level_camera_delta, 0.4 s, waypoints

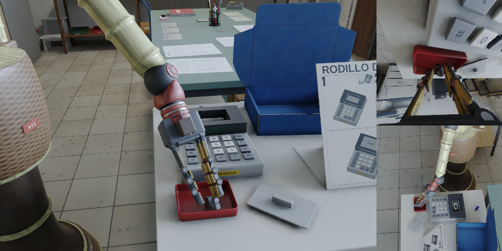R 30 448 518, 36 74 -57, 89 -9 44, 32. Camera 489, -1 48 88, 100 2 0

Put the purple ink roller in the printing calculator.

R501454514501499501500
